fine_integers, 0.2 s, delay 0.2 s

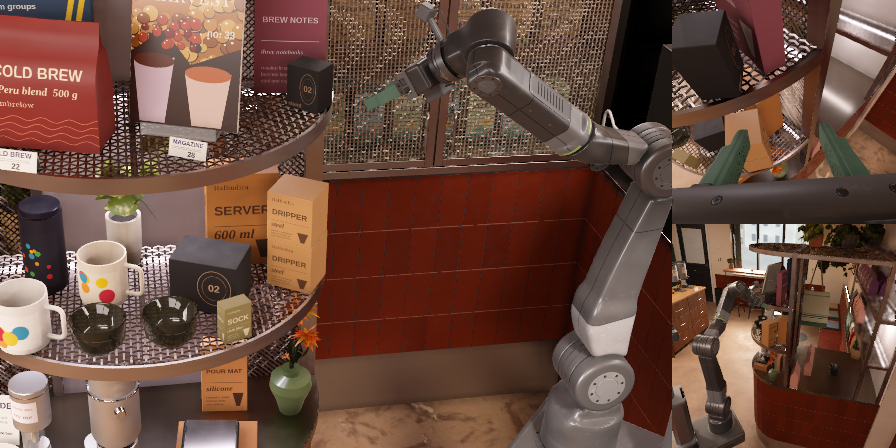R 455 167 1617, 79 6 -61, 8 -100 0, 68. Camera -358 1574 2292, 47 -73 -50, -83 -56 4
45458,16730,161744,-27903,-1097,-13731,6808

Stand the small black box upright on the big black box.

45661,23235,166202,-26352,-1185,-16177,6808
